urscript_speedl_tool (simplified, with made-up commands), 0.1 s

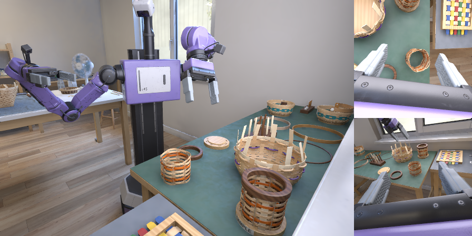R -417 81 693, 93 13 -34, -35 0 -94, 94. L 81 133 592, 10 88 -47, -83 -18 -53, 94. Base. Camera 400, 0 31 95, 100 0 0

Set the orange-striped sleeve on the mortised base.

right: speedl(in_tool([0.000, 0.000, 0.000, 0.00, 0.00, 0.00]), a=5)
right: rq_move(0)
left: speedl(in_tool([-0.003, 0.080, 0.003, -0.01, 0.13, 0.69]), a=5)
left: rq_move(0)
set_base([0.000, 0.000, 0.00])
